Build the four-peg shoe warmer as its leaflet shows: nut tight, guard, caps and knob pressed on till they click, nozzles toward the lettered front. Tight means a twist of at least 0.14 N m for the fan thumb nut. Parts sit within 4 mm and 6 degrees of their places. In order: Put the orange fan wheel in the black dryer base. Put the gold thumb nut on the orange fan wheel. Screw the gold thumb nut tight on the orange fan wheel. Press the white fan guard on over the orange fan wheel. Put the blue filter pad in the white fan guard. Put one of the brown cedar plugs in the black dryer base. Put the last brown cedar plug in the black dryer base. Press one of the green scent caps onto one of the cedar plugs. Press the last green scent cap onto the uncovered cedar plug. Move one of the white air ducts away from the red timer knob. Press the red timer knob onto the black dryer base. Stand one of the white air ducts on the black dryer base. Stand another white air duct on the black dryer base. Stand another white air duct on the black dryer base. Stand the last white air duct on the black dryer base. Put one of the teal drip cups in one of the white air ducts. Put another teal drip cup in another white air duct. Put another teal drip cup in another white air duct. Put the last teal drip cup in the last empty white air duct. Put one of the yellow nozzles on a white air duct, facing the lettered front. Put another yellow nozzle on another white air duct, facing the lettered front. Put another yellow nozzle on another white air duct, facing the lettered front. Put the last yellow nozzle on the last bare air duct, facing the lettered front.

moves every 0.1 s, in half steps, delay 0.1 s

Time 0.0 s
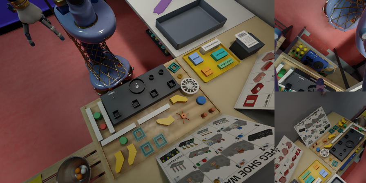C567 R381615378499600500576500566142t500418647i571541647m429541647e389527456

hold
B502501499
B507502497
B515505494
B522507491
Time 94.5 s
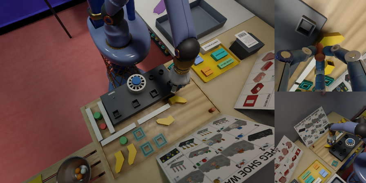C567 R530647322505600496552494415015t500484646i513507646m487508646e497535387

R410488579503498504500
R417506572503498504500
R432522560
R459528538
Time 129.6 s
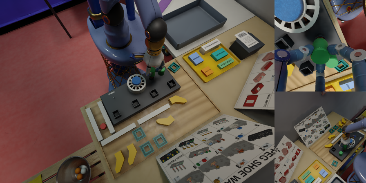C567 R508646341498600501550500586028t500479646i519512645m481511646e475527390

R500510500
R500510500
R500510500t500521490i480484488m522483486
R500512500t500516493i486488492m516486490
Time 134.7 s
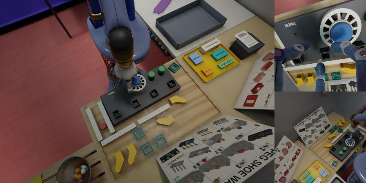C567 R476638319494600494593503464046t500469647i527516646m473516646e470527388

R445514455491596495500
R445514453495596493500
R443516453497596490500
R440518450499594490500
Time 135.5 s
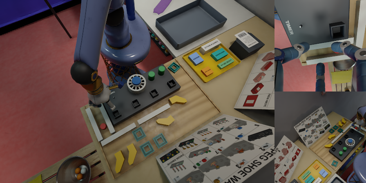C567 R450646298497600497472497404046t500469647i527516646m473516646e480538362

R418552431501582496500
R425562438502568498500
R440562450500550498500
R466550470498532500500
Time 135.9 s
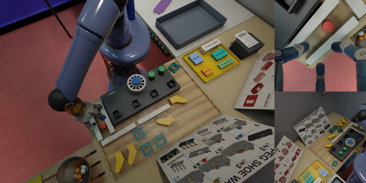C567 R431659282500600501419501441046t500469647i527516646m473516646e476559337

R486536488496518501500
R498518498496508501500
hold
hold
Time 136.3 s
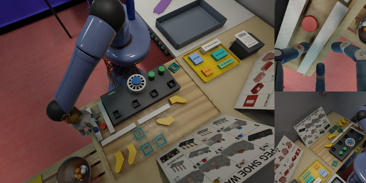C567 R428665280500600500412500452046t500469647i527516646m473516646e474562334

hold
hold
R500506502
R499514504500500502500
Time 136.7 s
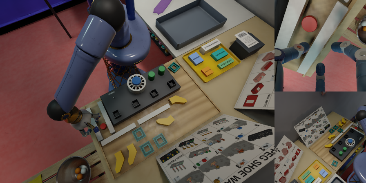C567 R428665280500600499412500452046t500469647i527516646m473516646e475562335

R498524502
R500530500
R498526500
R498518500
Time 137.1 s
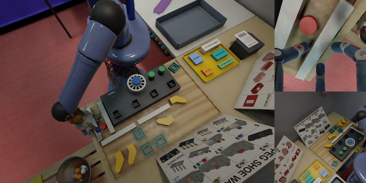C567 R428671280499600500412499452046t500469647i527516646m473516646e475564333

hold
R500502500
Rt500503500i498499500m502498500
Rt500509500i493496500m507496500
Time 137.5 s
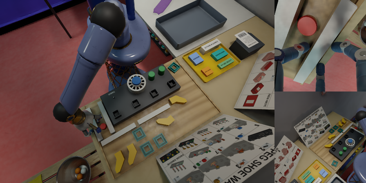C567 R428672280499600500412499452046t500469647i527516646m473516646e474565332

Rt500512500i490494500m510494500
Rt500506500i491494500m509495500
R500500500t500502498i499499499m501499499
Rt500506496i497497497m503496497
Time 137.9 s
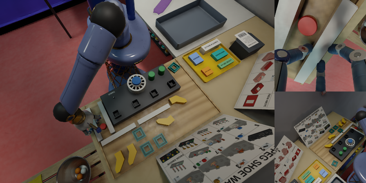C567 R428672280499600500412499452031t500476648i520512647m481513647e474565332

Rt500510495i494495495m506494495
Rt500509496
Rt500510497i494494498m506493497
Ri496494498
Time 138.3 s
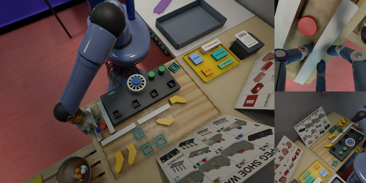C567 R428673280499600500412499452028t500476646i517512644m483512645e474565332

Rm504493498
hold
Ri498493498m503493498
R500496500
R500484500
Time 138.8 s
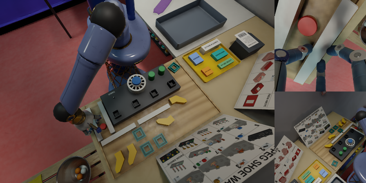C567 R428672280499600500412499452027t500476647i517511645m483511645e474565332

R504468501e512488511
R521444507m502492498
R542424512
R570422523502500500500t500511496i499493499
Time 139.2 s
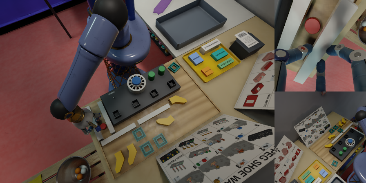C567 R432661282499600499412499452027t500476647i517511645m483511645e478558338

R593430527t500510496i494496497m506495497
R608440533
R612448537504498501500e558464569
R614456537506498501500e555472565
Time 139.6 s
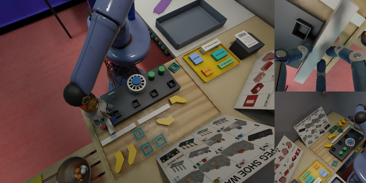C567 R451649287499600499412499452025t500476647i515512644m484512645e487550349

R618462536506498501500e549476564
R619466540506496501500t500510496i497494498e545482562
R621472542508496503500
R621478542508496501500
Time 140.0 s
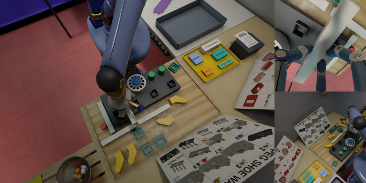C567 R476641295497600502414499450025t500476647i515512644m485512645e498544364

R619484540
R619490542502500498500
R621496542499504496500
R619504544497504494500e529500546
